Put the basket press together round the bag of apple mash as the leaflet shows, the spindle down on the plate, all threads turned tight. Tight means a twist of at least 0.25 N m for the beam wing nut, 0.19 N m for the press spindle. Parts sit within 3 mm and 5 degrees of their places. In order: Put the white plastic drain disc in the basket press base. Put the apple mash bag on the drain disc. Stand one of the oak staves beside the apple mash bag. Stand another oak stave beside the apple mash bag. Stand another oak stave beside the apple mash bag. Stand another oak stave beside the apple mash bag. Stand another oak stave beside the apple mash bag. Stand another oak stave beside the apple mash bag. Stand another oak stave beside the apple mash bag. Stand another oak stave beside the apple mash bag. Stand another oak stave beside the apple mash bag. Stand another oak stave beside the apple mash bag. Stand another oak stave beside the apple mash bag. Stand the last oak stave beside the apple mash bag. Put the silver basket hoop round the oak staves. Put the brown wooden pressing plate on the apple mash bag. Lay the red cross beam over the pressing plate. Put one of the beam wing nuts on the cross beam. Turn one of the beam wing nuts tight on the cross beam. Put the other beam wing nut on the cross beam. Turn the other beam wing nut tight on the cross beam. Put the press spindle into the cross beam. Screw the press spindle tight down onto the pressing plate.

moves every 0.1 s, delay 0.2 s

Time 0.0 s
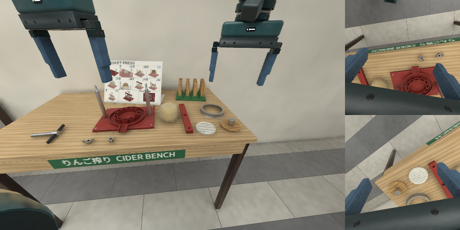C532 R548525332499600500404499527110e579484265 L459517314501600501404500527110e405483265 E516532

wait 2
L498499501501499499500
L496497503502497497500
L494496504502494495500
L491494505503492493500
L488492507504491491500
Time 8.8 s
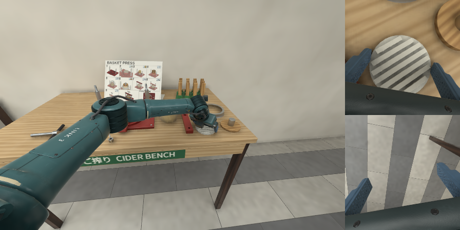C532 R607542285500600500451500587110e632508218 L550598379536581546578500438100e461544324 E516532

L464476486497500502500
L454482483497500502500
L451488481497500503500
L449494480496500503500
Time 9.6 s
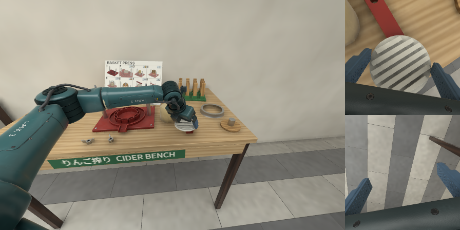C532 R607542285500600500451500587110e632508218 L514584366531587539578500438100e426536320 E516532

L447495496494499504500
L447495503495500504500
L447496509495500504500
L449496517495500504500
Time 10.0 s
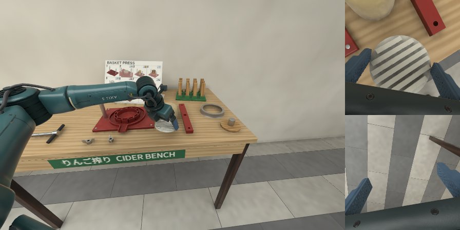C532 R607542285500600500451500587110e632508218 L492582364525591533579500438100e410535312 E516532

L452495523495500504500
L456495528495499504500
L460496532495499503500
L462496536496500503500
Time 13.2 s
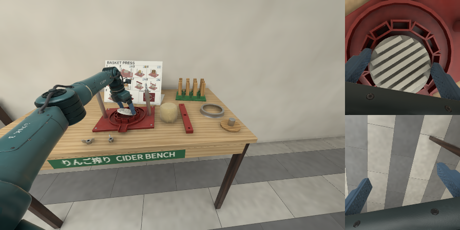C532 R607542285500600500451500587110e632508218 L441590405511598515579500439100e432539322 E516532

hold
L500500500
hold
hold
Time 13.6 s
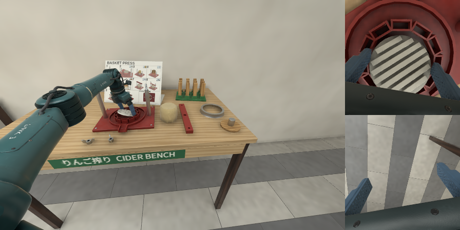C532 R607542285500600500451500587110e632508218 L442590405511598515579500439100e432539322 E516532

hold
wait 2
L500500500500500500510
hold
hold
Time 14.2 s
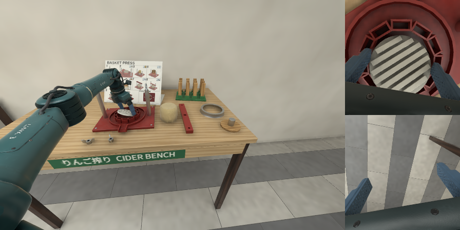C532 R607542285500600500451500587110e632508218 L442590405511598515579500439107e432539322 E516532

hold
L500498500
L500495500
L500493500
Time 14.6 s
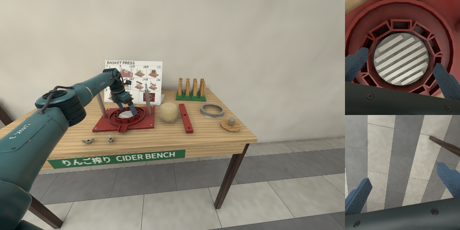C532 R607542285500600500451500587110e632508218 L442590405511598515579500439110e432539322 E516532

L500492499
L500493500
hold
hold
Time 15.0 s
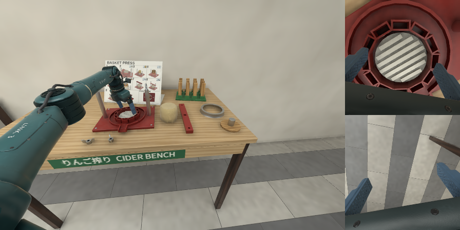C532 R607542285500600500451500587110e632508218 L442587405511598515579500439110e432538322 E516532

hold
L509492495
L519485488501499499500
L530482482503498498500
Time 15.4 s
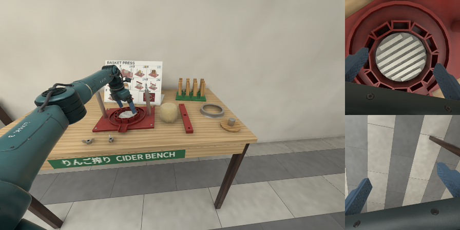C532 R607542285500600500451500587110e632508218 L444585404511598515579500439110e431537321 E516532

L539484477504498497500
L544486474505498496500
L545488474506497495500
L547488477506497495500
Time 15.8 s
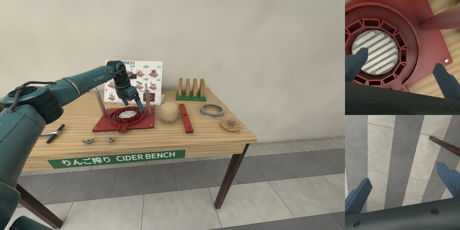C532 R607542285500600500451500587110e632508218 L459579395515597521581501441110e418535316 E516532

L548488482506497496500
L549488491506497496500
L548489501505497496500
L544490515505497496500
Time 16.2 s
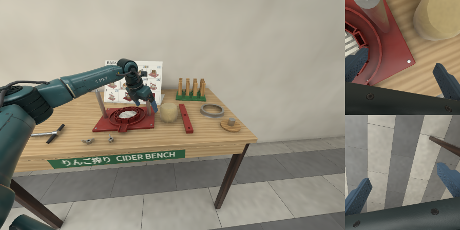C532 R607542285500600500451500587110e632508218 L479574387520593531584501445110e417534316 E516532

L539492527505498496500
L533497532504498497500
L528503531503498498500
L518511522503499499500
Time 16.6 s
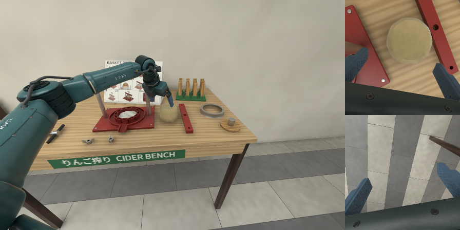C532 R607542285500600500451500587110e632508218 L498571398523589538586500449110e433533321 E516532

L507515511
L500511503
hold
hold
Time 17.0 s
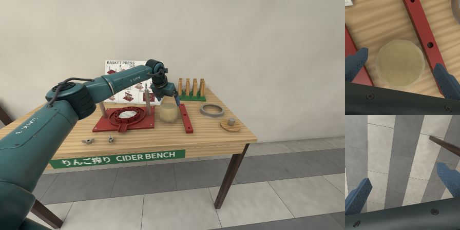C532 R607542285500600500451500587110e632508218 L501575402524588540586500449110e440535323 E516532

hold
L501508500
L501515500500500499500
L501519500
L500520500
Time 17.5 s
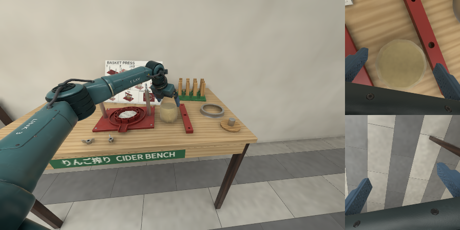C532 R607542285500600500451500587110e632508218 L502578402524588541586500449110e439537323 E516532

L500521499
L500521500
L500519500
L500515500
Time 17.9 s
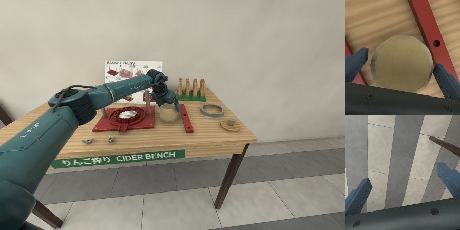C532 R607542285500600500451500587110e632508218 L502587402525588540586500449110e439541323 E516532

L500509500
hold
hold
L500500500500500500477
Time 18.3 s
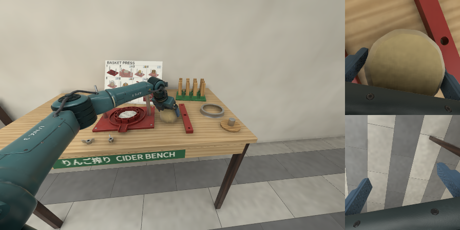C532 R607542285500600500451500587110e632508218 L502591402525588540586500449110e439543323 E516532

hold
hold
hold
L499498500
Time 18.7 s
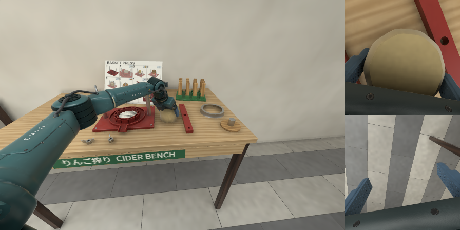C532 R607542285500600500451500587110e632508218 L502591402525588540586499449098e439543323 E516532

L499490499
L496480496e494486499
L488475485501499500492e477484495
L477478474
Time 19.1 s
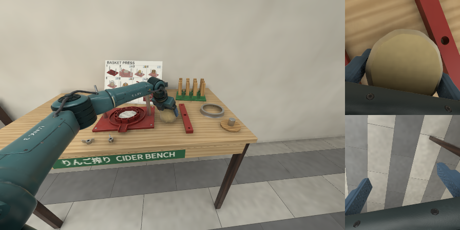C532 R607542285500600500451500587110e632508218 L501590402524588540586499449094e437541323 E516532

L470484466500499500500
L467487463500499500500
L465489462500498500504
L463490465500498500500
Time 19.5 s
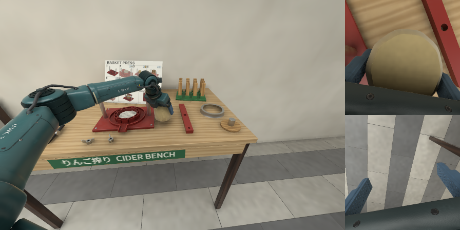C532 R607542285500600500451500587110e632508218 L491582390523588541587500450094e419537317 E516532

L460490472500498500500
L457490482500498501500
L457490497
L459490512500499500500
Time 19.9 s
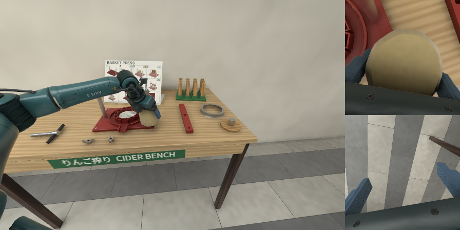C532 R607542285500600500451500587110e632508218 L475579377522588542588500453094e402537306 E516532

L461491526501498500500
L464491534501498500500e503496503
L467492539501498500500e509495508
L469493540501498500500
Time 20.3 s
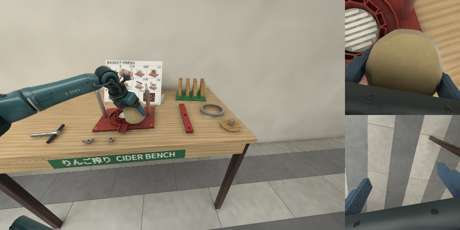C532 R607542285500600500451500587110e632508218 L455576386520588542590501455094e399537303 E516532

L471498538
L476502533501499500500
L484507521
L493511509
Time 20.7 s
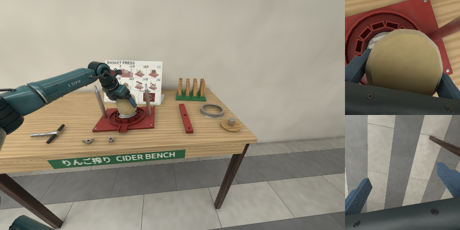C532 R607542285500600500451500587110e632508218 L443576402519588543590501457094e405537308 E516532

L499508502
L500501500
hold
hold
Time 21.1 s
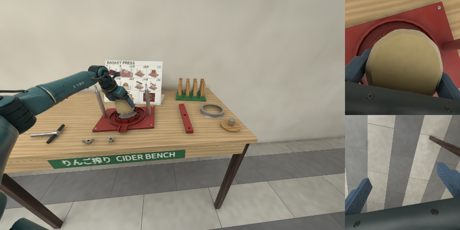C532 R607542285500600500451500587110e632508218 L441579405519588544591501458094e407538309 E516532

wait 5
L501498499
L501500500
L501503500
L501504500
L501503499
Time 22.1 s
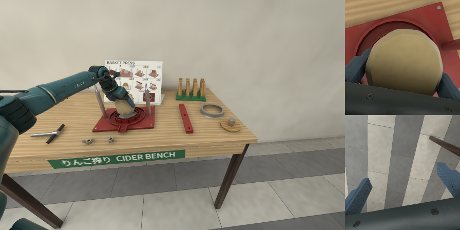C532 R607542285500600500451500587110e632508218 L441580405519588544591501458094e407539310 E516532

L500502499
L500502499
L500503500
L500503500
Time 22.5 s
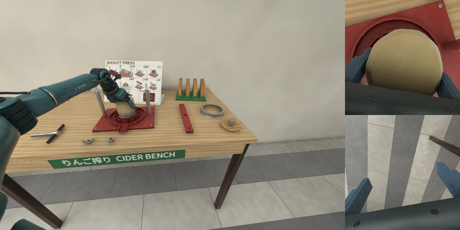C532 R607542285500600500451500587110e632508218 L442582405519588544591501457094e407539310 E516532

L500503499
L500503499
L500503499
L500501500
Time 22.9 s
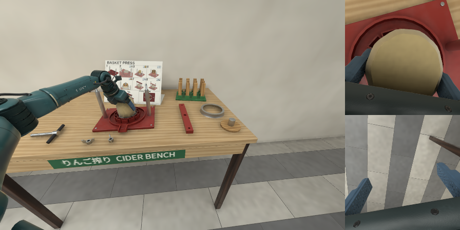C532 R607542285500600500451500587110e632508218 L442584405519588544590501457094e407540309 E516532

hold
hold
L500502500500500501516
hold
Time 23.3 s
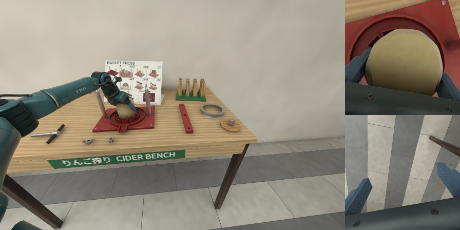C532 R607542285500600500451500587110e632508218 L442585405519588543591501457094e407541310 E516532

hold
hold
L500494499
L500482499
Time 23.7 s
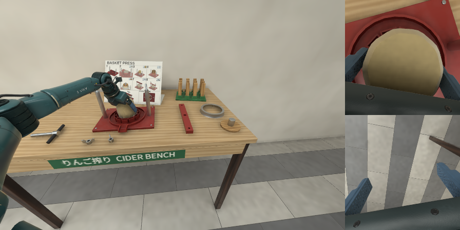C532 R607542285500600500451500587110e632508218 L442586405519588544590502457110e407541310 E516532

L500472500
L500469500
L501468498
L502470494499500500500
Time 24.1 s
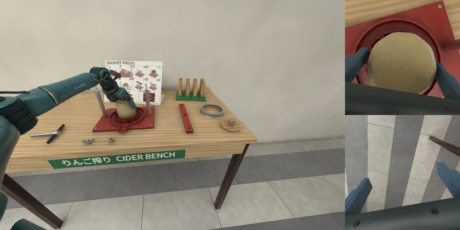C532 R607542285500600500451500587110e632508218 L442577405519588544591502458110e407537310 E516532

L503473483497500501500
L504476466495500502500
L505478454493500503500
L506481449492500503500e482489483
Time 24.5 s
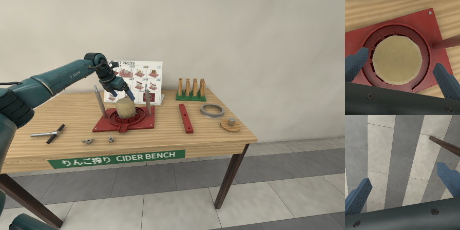C532 R607542285500600500451500587110e632508218 L443564397517590540591502458110e404533307 E516532

L506483447490500504500
L506484445488500505500
L506484445488500505500
L506484445488500505500
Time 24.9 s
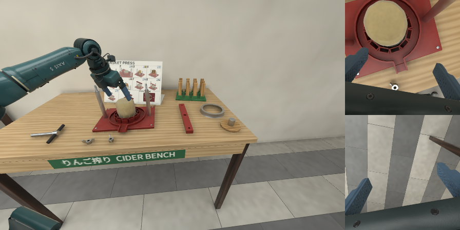C532 R607542285500600500451500587110e632508218 L445556375512595528591501458110e398529301 E516532

L506484445488501504500
L506484445488501504500
L506484445489500504500
L506484446490500504500e496488491
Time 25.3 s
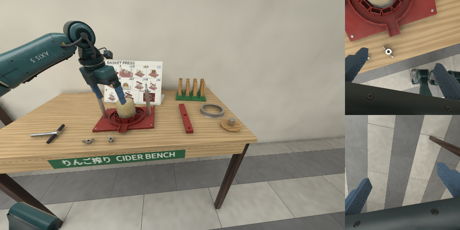C532 R607542285500600500451500587110e632508218 L447550354506599514591501458110e395527297 E516532

L505485453492500503500e495486489
L504488464494500502500e496487490
L503494478496500501500e498491494
L502498490
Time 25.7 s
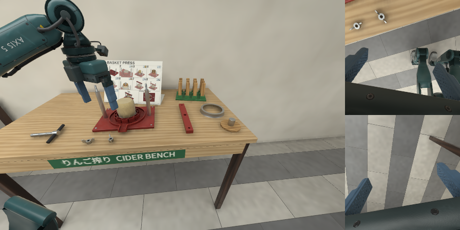C532 R607542285500600500451500587110e632508218 L450543333501600503591501458110e393522293 E516532

hold
hold
hold
hold
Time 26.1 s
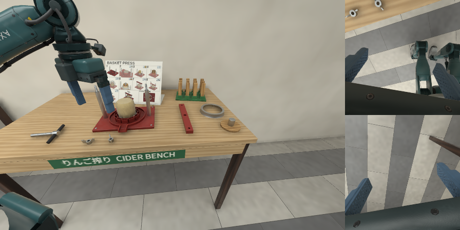C532 R607542285500600500451500587110e632508218 L450542329500600500591500458110e393521292 E516532

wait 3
R500498500 L500499500
R500494500e500494500 L500494500e500493500
R500487500e500487500 L500487500e500486500
R500481500e500481500 L500481500e500480500
R500476500e499478500 L500476500e501477501
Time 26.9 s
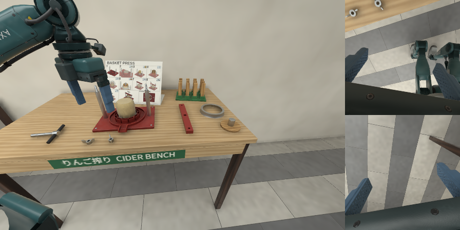C532 R607542285500600500451500587110e632507218 L450542329500600500591500458110e393520292 E516532

R500474500e499477501 L500474500e502477501
R500475500e499478501 L500475500e501478501
R500478500e500479500 L500478500e501479501
R500480500e500479500 L500480500e500479500
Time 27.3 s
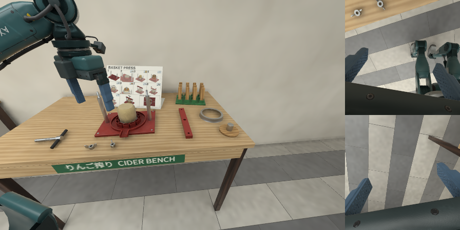C532 R607540285500600500451500587110e632506218 L450540329500600500591500458110e393519293 E516532

R500480500e500479500 L500481500e500479500
R500480500e500479500 L500480500e500479500
R500479500e500479500 L500479501e500479500
R500480500e500480500 L500480501e500480500
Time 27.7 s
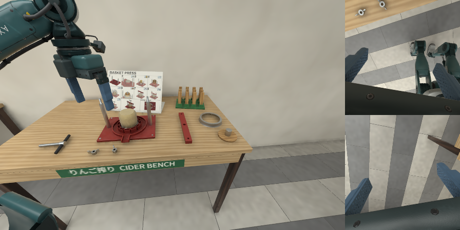C532 R607540285500600500451500587110e632507218 L450540329500600500591500458110e393520293 E516532

R500481500e500481500 L500481500e500480500
R500480500e500480500 L500480500e500480500
R500481500e500480500 L500481500e500480500
R500485500e501481499 L500485500e499482500
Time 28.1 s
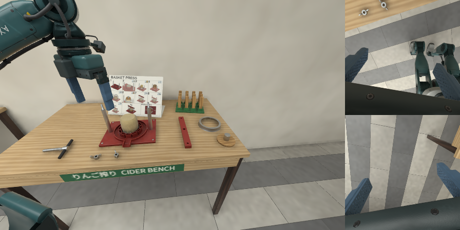C532 R607540285500600500451500587110e632506218 L450540329500600500591500458110e393519293 E516532

R500491500e501487499 L500491500e498487499
hold
hold
hold
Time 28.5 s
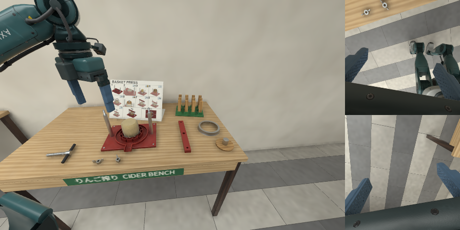C532 R607542285500600500451500587110e632508218 L450542329500600500591500458110e393521292 E516532

hold
hold
B501499504
B503498511
L500500500 B506496520
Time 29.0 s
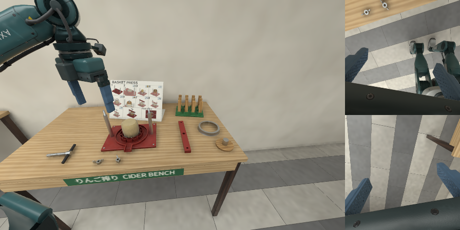C532 R607542285500600500451500587110e632508218 L450542329500600500591500458110e393520292 E516532

B509494529
B512492538
B514491545
B516490552
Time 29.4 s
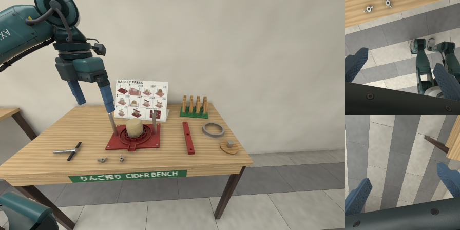C532 R607542285500600500451500587110e633508221 L450542329500600500591500458110e392520291 E516532

B519489559
B521488565
B522487571
B523486575
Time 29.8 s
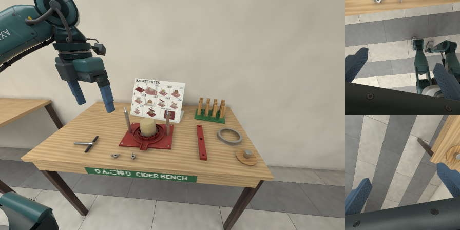C532 R607542285500600500451500587110e632508218 L450542329500600500591500458110e393520292 E516532

B524486578
B525486580
B526485582
B526485583
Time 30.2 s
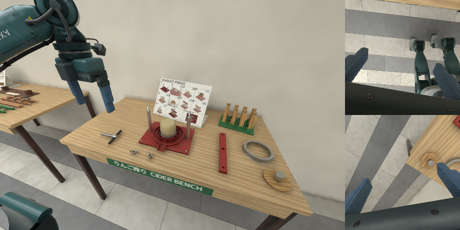C532 R607542285500600500451500587110e632508218 L450542329500600500591500458110e393520292 E516532

B526485582
B526485581
B525485579
B524486576
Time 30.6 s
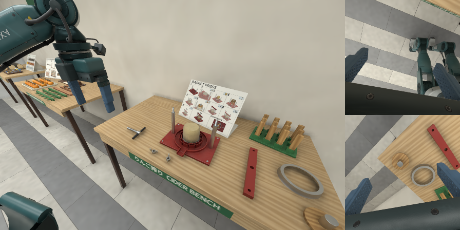C532 R607542285500600500451500587110e633508223 L450542329500600500591500458110e392520290 E516532

B522487570
B520488566
B519489561
B517490555
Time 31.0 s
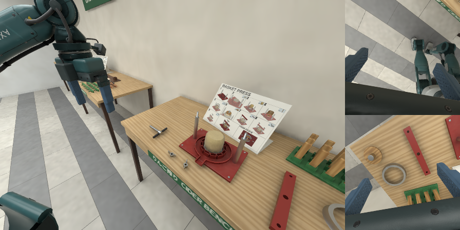C532 R607542285500600500451500587110e633508222 L450542329500600500591500458110e392520290 E516532

B515491547
B512492539
B509494531
B506496522
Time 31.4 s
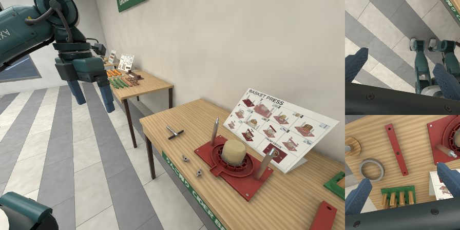C532 R607542285500600500451500587110e632508220 L450542329500600500591500458110e392520291 E516532

B504498513
hold
hold
hold
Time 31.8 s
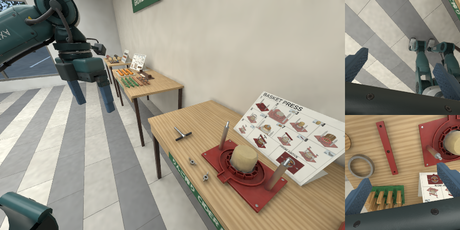C532 R607542285500600500451500587110e632508218 L450542329500600500591500458110e393520292 E516532

hold
hold
E497500
E480501
E451502
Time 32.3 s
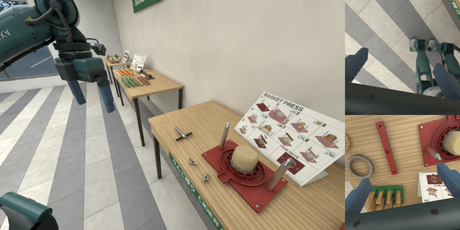C532 R607542285500600500451500587110e632508218 L450542329500600500591500458110e393520292 E516532

E416503
E387504
E370505
E369505
